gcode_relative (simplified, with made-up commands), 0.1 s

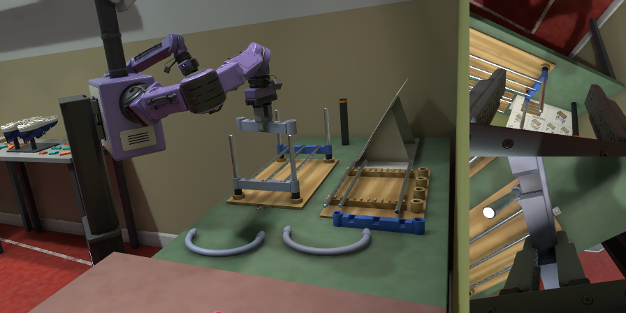R 415 -314 277, 2 -1 -100, -95 -31 -2, 23. L 424 276 371, 32 -22 -92, 56 83 0, 94. Base. Camera -173 -1439 543, 37 89 -27, 90 -42 -12

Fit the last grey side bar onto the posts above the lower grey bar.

T1 G91 G1 X1.7 Y13.5 Z-2.7 A0.2 B0.2 C4.5 S1.1
